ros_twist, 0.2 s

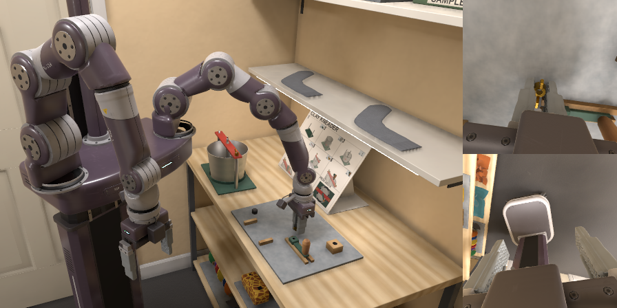R 319 -144 259, 0 0 -100, 0 -100 0, 94. L 388 439 37, 0 0 -100, 87 -49 0, 17. Base. Camera 894 -563 882, -56 69 -45, 78 63 1

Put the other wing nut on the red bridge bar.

right_twist: {linear: {x: 0.000, y: 0.000, z: 0.000}, angular: {x: 0.00, y: 0.00, z: 0.00}}
right_gripper: {position: 0.094}
left_twist: {linear: {x: -0.151, y: 0.059, z: 0.107}, angular: {x: 0.00, y: -0.01, z: 0.53}}
left_gripper: {position: 0.000}
cmd_vel: {linear: {x: 0.000, y: 0.000}, angular: {z: 0.00}}
